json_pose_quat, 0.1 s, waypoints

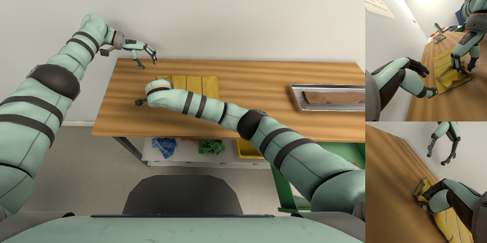R 526 89 862, 18 1 -98, 98 4 18, 1, tips 14 35 102, 17 49 105, 3 49 104. L 625 146 938, -17 -36 -92, -24 92 -32, 40, tips 13 -13 104, 18 -65 105, 3 -66 105. Base. Head 0 55. Camera 127 1 1355, 47 0 -88, 0 -100 0
{"right": {"position": [0.526, 0.089, 0.862], "rotation": [0.064, 0.688, 0.720, 0.067], "gripper": 0.001, "thumb": [0.014, 0.035, 0.102], "index": [0.017, 0.049, 0.105], "middle": [0.003, 0.049, 0.104]}, "left": {"position": [0.625, 0.146, 0.938], "rotation": [0.103, 0.103, -0.974, 0.174], "gripper": 0.040, "thumb": [0.013, -0.013, 0.104], "index": [0.018, -0.065, 0.105], "middle": [0.003, -0.066, 0.105]}, "base": [0.000, 0.000, 0.000], "head": [0.001, 0.959]}

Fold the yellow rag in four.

{"right": {"position": [0.528, 0.089, 0.868], "rotation": [0.073, 0.680, 0.722, 0.101], "gripper": 0.000, "thumb": [0.014, 0.044, 0.099], "index": [0.017, 0.042, 0.101], "middle": [0.003, 0.046, 0.103]}, "left": {"position": [0.625, 0.147, 0.938], "rotation": [0.104, 0.104, -0.974, 0.174], "middle": [0.003, -0.065, 0.105]}, "base": [0.000, 0.001, 0.000], "head": [-0.001, 0.959]}
